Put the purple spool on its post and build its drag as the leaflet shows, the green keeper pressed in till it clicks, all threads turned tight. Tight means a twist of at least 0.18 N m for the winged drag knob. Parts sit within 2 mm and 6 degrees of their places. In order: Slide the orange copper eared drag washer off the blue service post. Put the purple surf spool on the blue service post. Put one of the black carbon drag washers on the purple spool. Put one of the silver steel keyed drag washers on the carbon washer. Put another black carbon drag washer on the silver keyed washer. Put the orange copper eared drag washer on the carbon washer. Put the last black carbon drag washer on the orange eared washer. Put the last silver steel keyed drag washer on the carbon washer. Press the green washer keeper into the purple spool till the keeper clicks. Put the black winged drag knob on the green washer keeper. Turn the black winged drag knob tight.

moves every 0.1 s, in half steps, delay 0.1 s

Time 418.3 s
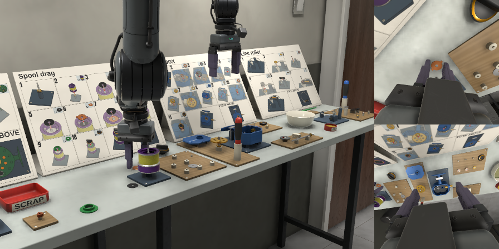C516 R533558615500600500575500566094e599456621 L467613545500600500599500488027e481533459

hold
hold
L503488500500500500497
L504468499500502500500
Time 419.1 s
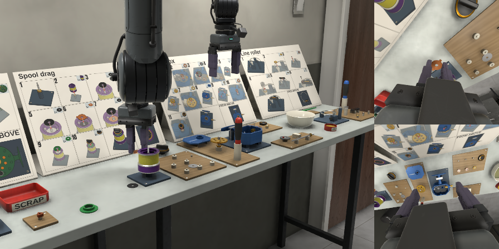C516 R533558615500600500575500566094e599456621 L469599543500600501598500479026e483533455

L527436442497524500500
L532456430498522501500
L528486435500518500500
L523510451499512498500
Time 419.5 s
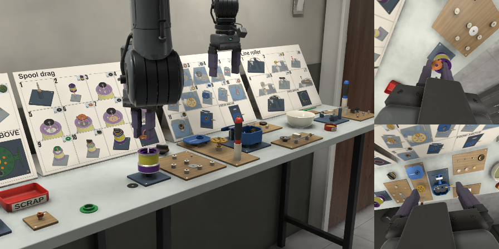C516 R534558615500600500575500566094e599456621 L475587530500600501593500463026e488532443

L515522474500508500500
L505522490500504500500
L499514498
hold
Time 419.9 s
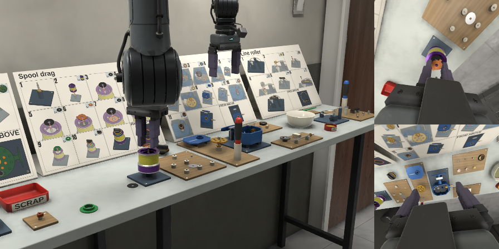C516 R534558615500600500575500566094e599456621 L477591525500600500591500458026e488530436

hold
hold
L500502500
L500506500
L500508500500502500500
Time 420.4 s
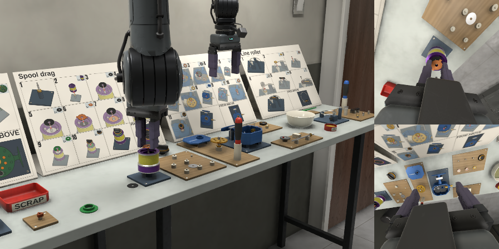C516 R534558615500600500575500566094e599456621 L477592525500600500591500458026e488530436

L500510500
L500510500
L500508500
hold
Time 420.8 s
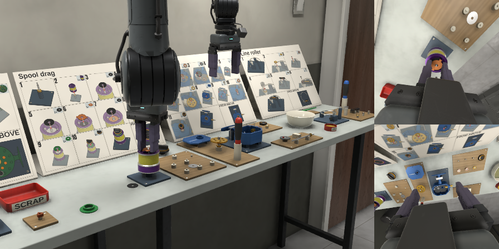C516 R534558615500600500575500566094e599456621 L477594525500600500591500458026e487530436

hold
hold
L500500500500500500509
hold
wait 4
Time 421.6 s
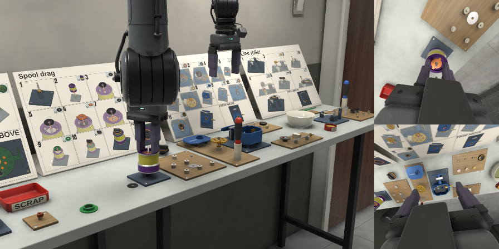C516 R534558615500600500575500566094e599456621 L477594525500600500591500458035e487530436

hold
hold
L494484490500506500500
L483474478500516500503
L466494455500538500500
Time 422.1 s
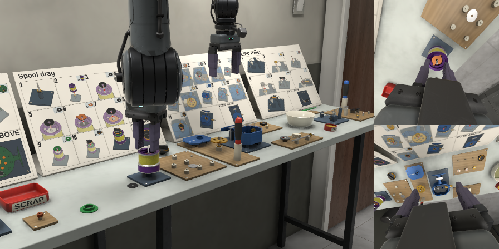C516 R534558615500600500575500566094e599456621 L476591524500600500589500454035e488530435

L455526439498558501500
L465560451498554501500
L482584476500536500500
L492576494500518500500
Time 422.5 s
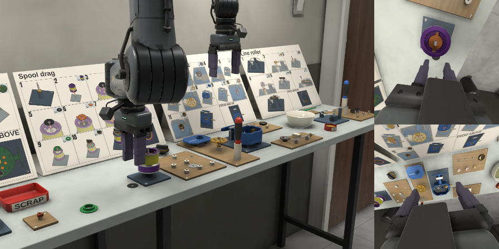C516 R534558615500600500575500566094e599456621 L469600514500600500567500426038e490528429

L497552497
L502526499
hold
L500500500
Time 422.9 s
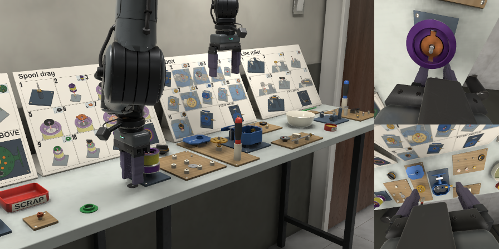C516 R534558615500600500575500566094e599456621 L468610513500600499563500422038e481528429

L500500500
L500502500
L500510503
L498518501
L498518501
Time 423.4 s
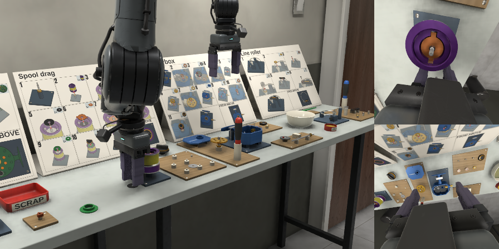C516 R534558615500600500575500566094e599456621 L468611513500600500563500423038e480528430

L501514502503500500500
hold
L500502497500500500500
hold
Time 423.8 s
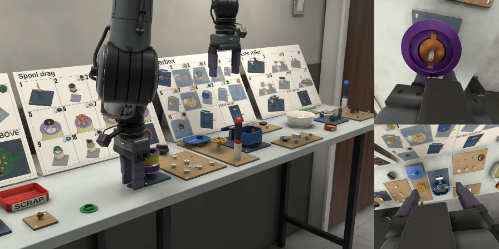C516 R534558615500600500575500566094e599456621 L468613514500600501563501423038e478528430

L499502498500500500486
hold
hold
hold
L500502500
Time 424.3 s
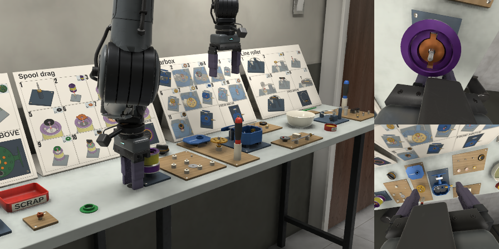C516 R534558615500600500575500566094e599456621 L468613513500600500563500423027e479529430

hold
L500502500500500500496
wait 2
L500484500
L500460500
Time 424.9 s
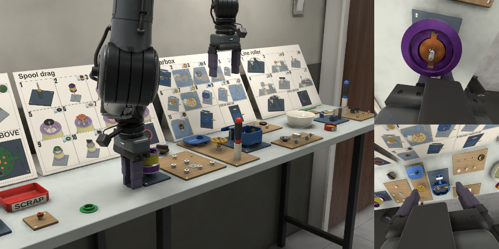C516 R534558615500600500575500566094e599456621 L468613514500600500563500423027e479529430

L501428502
L505404506
L520404523
L535420544
